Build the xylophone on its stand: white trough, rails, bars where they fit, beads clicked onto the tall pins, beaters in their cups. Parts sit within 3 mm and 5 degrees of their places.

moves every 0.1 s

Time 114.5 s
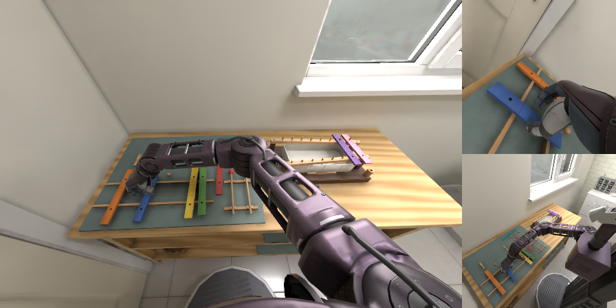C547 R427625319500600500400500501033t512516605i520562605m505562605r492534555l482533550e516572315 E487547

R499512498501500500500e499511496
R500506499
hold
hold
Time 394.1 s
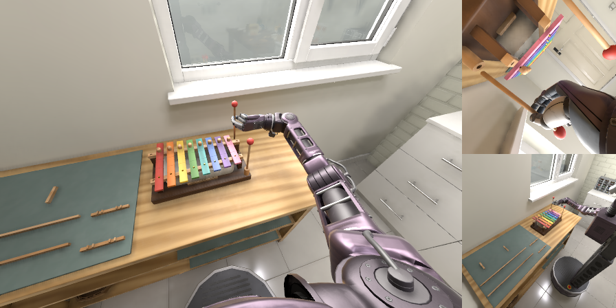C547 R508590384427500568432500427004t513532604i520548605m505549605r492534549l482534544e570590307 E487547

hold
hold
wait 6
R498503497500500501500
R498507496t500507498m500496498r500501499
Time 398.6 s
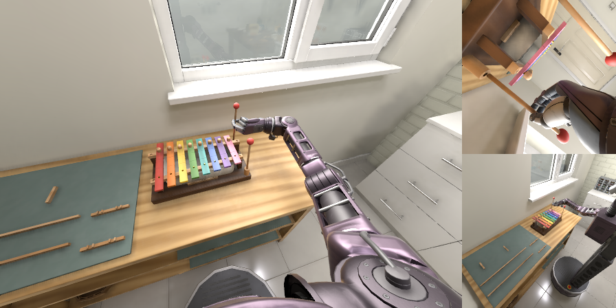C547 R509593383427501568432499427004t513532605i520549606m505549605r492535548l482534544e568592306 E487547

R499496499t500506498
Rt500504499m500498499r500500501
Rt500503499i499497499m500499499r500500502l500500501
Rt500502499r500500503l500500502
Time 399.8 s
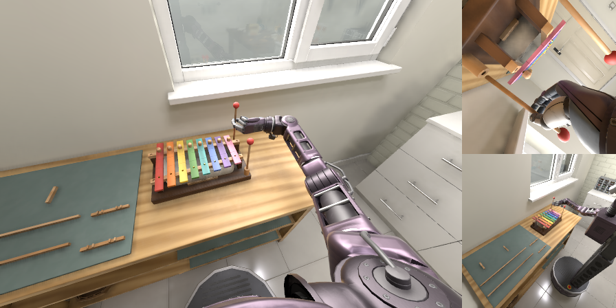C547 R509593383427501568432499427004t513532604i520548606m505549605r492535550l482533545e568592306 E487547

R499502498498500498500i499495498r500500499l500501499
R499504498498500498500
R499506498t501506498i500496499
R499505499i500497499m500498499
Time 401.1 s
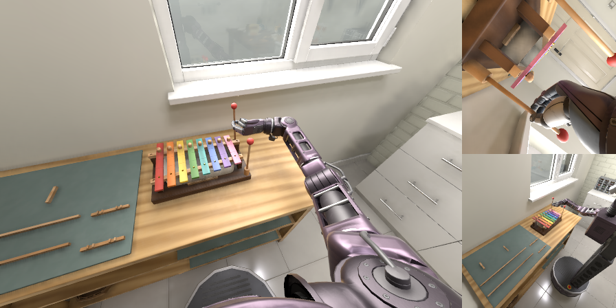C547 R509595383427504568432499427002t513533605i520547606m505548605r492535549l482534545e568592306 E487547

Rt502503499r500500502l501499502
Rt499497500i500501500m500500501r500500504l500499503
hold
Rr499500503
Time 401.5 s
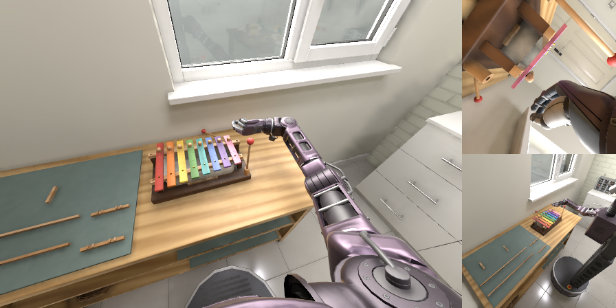C547 R509595383427504568432499427003t513532604i520547605m505548605r492535553l482533547e568592306 E487547

Rl500500501
Rl500500501
R499497499r500500501l500500501
R500495499l500500501
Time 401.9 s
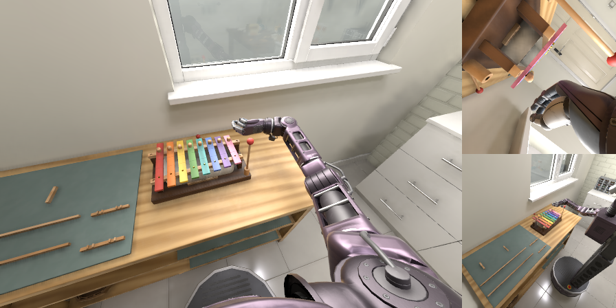C547 R509595383427504568432499427003t513532604i520547605m505548605r491535554l482533549e568592306 E487547

R500494499r500499501
R500495499l501500501
hold
hold
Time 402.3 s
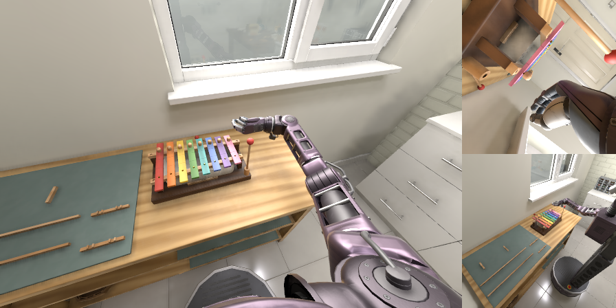C547 R509593383427504568432499427003t513532604i520547605m505548605r491534555l482533550e569592306 E487547

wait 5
R499499498
R498499498499500499500
R498498498497500498500
R497496498495499497500
R496495498493498495500
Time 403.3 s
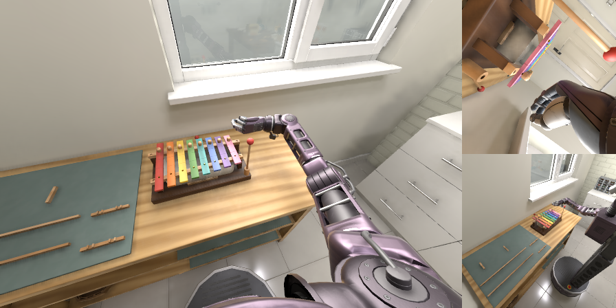C547 R508593383427508568432498427003t513532604i520547605m505548605r491534555l482533550e569591306 E487547

R495495497490498493500
R496495496488499492500
R496494495486500491500
R497493495484501489500
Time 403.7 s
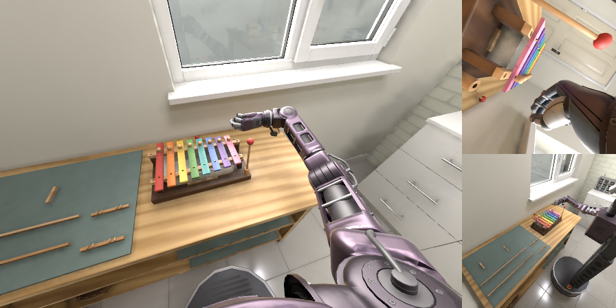C547 R507592382428525564433493427003t513532604i520547605m505548605r491534555l482533550e570587308 E487547

R499493495482503487500
R501493495480505485500e509476507
R504493495479508484500e510474506
R507492495478511484500e510473505
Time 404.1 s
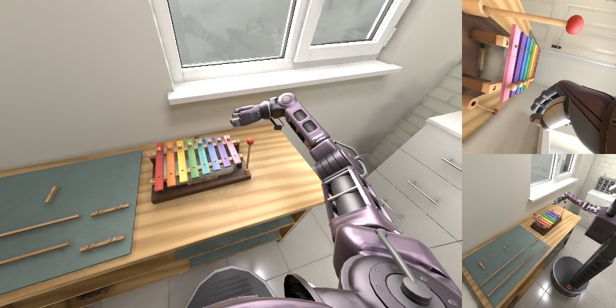C547 R508590380440555558426488434003t513532604i520547605m505548605r491534555l482533550e573578311 E487547

R510492494477514484500e509474504
R514492495477518483500e510473503
R517492494477522483500e512472501
R521492495478526484500e513470500
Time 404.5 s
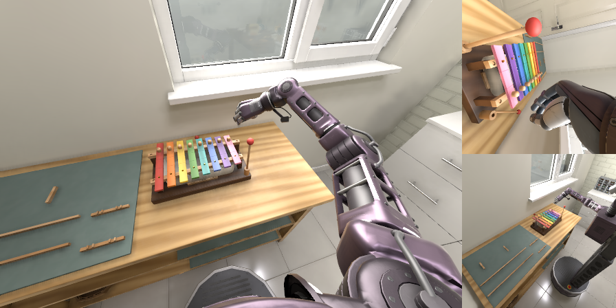C547 R514589378468582548410490457003t513532604i520547605m505548605r491534555l482533550e577567312 E487547

R524491495479529486500e513471498
R527491495480533487500e513471497
R529491495482537488500e514472495
R530490495484540490500e515473493
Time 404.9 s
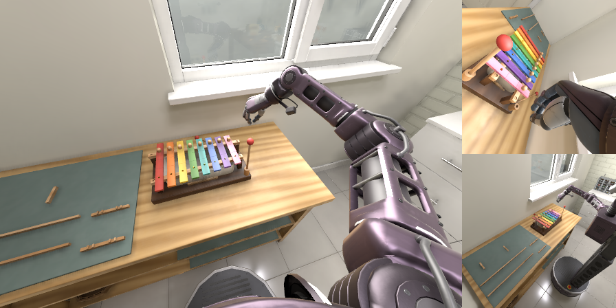C547 R526586376501595530400501501003t513532604i520547605m505548605r491534555l482533550e583556311 E487547

R531490495486541493500e514476491
R532490496488542496500e514477490
R533491496491544498500e516478487
R533491496493544500500e515479487
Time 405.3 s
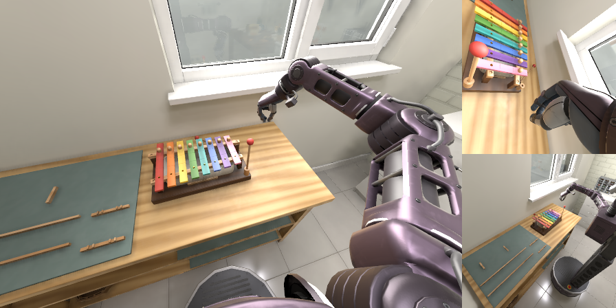C547 R539583374519598507416512553003t513532604i520547605m505548605r491534555l482533550e588547307 E487547

R532492495496544502500e516482485
R531493496498543504500e515485485
R530494496500542505500e514486485
R529494496501539507500e514488484
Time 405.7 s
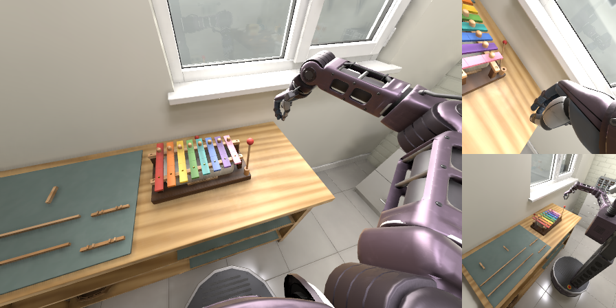C547 R552581373514599493459512590003t513532604i520547605m505548605r491534555l482533550e594541301 E487547

R527495496502537508500e513489484
R525496497503535508500e512492485
R523497497504533508500e511494486
R521498497505530509500e510496487
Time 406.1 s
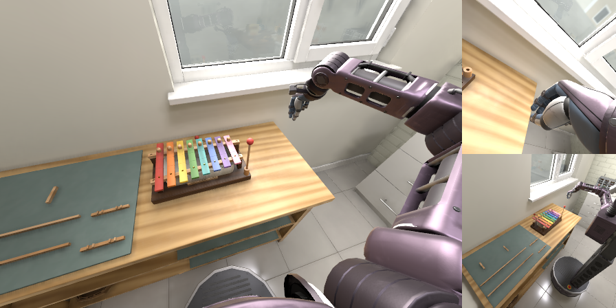C547 R562579372500600494505506600003t513532604i520547605m505548605r491534555l482533550e599537295 E487547

R519499497505527509500e510496486
R517499497505524508500e508498489
R515499497504521508500e507498490
R513500497504518507500e507499490
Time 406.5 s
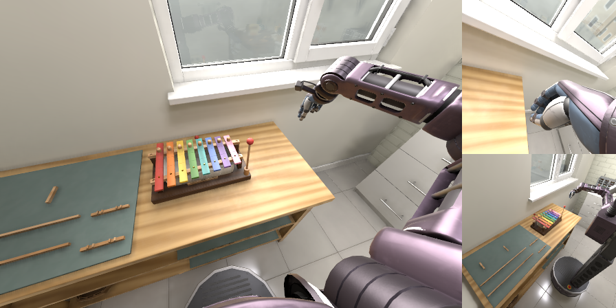C547 R569579371487599503537503593003t513532604i520547605m505548605r491534555l482533550e603536290 E487547

R510500497504515506500
R507500498503512504500
R505500498502509503500
R503499499501505502500
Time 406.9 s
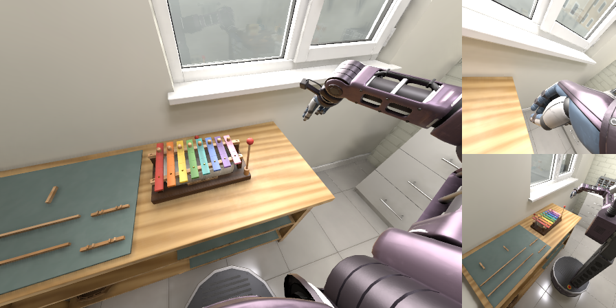C547 R572579371481598510553502585003t513532604i520547605m505548605r491534555l482533550e604537288 E487547

hold
hold
R499500499500500500500
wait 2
B500501501
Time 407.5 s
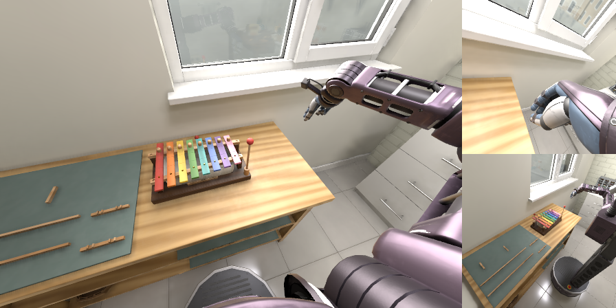C547 R573579371480597510554502584003t513532604i520547605m505548605r491534555l482533550e605537288 E487547

B500504510
B501510525
B502517543
B502524557
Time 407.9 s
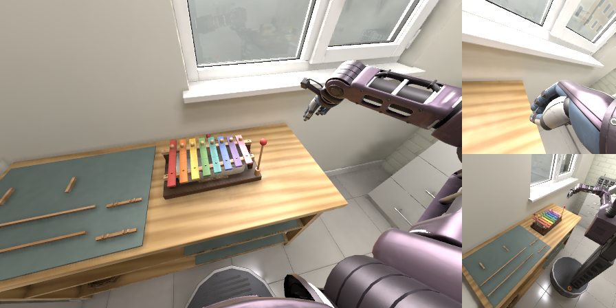C547 R572579371480597510554502584003t513532604i520547605m505548605r491534555l482533550e606537286 E487547

B502528567
B502530572
B502529572
B502527567
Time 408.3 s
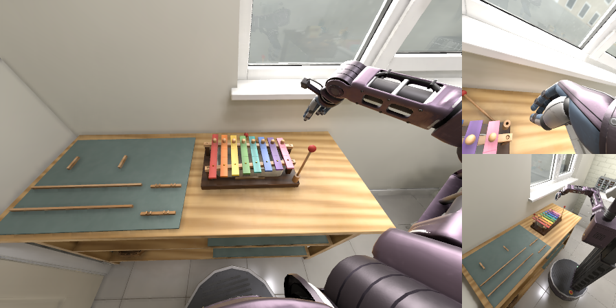C547 R573579371480598510554502584003t513532604i520547605m505548605r491534555l482533550e608537285 E487547

B502523557
B501518544
B501512528
hold
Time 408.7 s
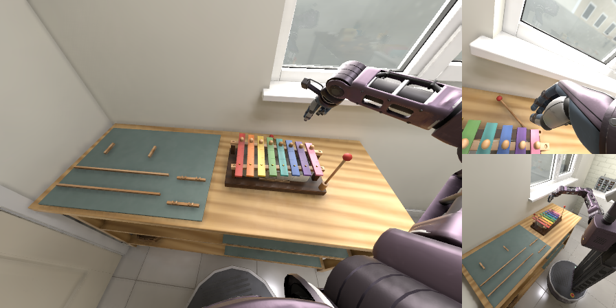C547 R573579371480598510554502584003t513532604i520547605m505548605r491534555l482533550e606537287 E487547

hold
hold
hold
R497498499
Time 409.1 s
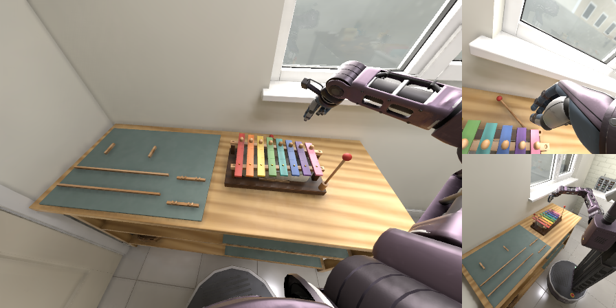C547 R573579371480597510554502584003t513532604i520547605m505548605r491534555l482533550e604537288 E487547

hold
hold
hold
R497506503500501499500t500491500i500509500m500508500
R493513507500503497500
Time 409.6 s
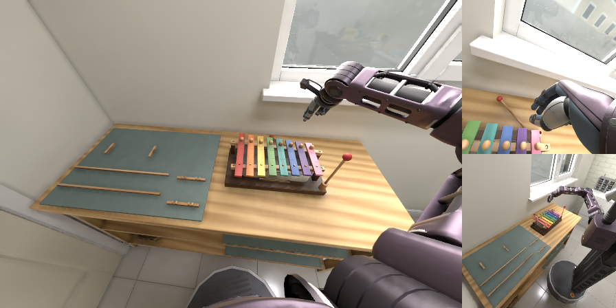C547 R572581372481598510555502584011t512528604i520551605m505551605r491534555l482533550e604537288 E487547

R489523513500505495500m500507500
R486529517501507493500
R484533519501508493500
R484533520501508493500
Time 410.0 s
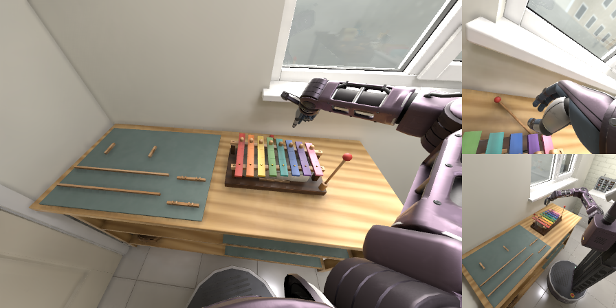C547 R568592378491599512562496578021t513523604i520556605m505556605r491534555l482533550e597537297 E487547

R484534520501508493500e467504531
R485534520501508492500
R486534519500508492500
R488533518500507494500
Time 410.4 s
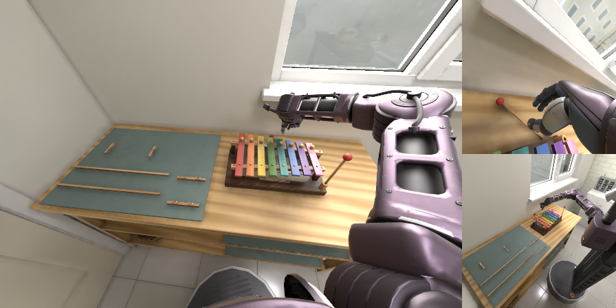C547 R563606386502599512570490571021t513523604i520556605m505556605r491534555l482533550e583540310 E487547

R495530516499505497500
R502527513497503501500e484524512
R509524511495502504500e492524506
R512523509494502505500e492521505
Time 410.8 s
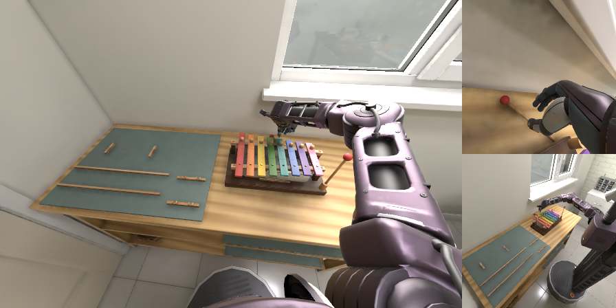C547 R564617392500600507573495568021t513523604i520556605m505556605r491534555l482533550e575548315 E487547

R513522509495501505500
R511520508495501505500
R509515506496501504500
R506510503497501503500
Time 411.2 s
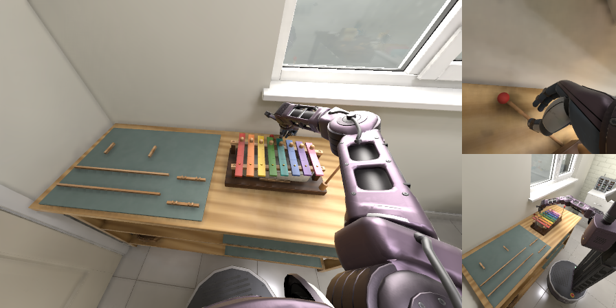C547 R568624395494600500574504567021t513523604i520556605m505556605r491534555l482533550e571555317 E487547

R503504501
hold
hold
hold
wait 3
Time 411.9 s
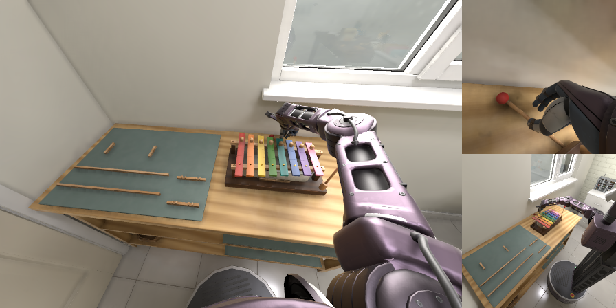C547 R569625395494600499574505567021t513523604i520556605m505556605r491534555l482533550e570557317 E487547

R500505499501499499500
R500512499501499498500
R500517498501500498500
R500517499501500499500
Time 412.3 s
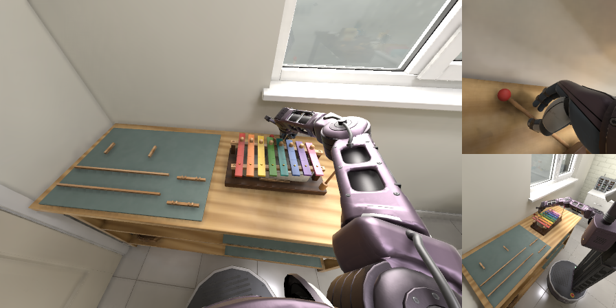C547 R569630395495600500574503567021t513523604i520556605m505556605r491534555l482533550e569559317 E487547

R500513499
R499510499
R499505499
hold
